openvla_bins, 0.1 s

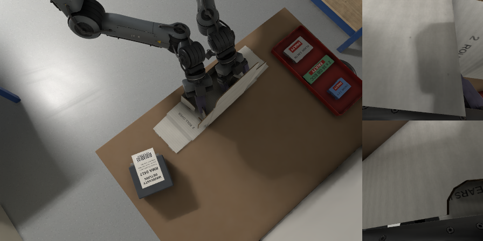R 76 -45 941, 20 80 57, 96 -28 6, 2. L 215 -137 978, 42 61 68, 73 -67 15, 94. Base. Camera 939, 0 -24 -97

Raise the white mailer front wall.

128 128 128 128 128 128 0 128 128 128 129 128 128 146 128 128 128
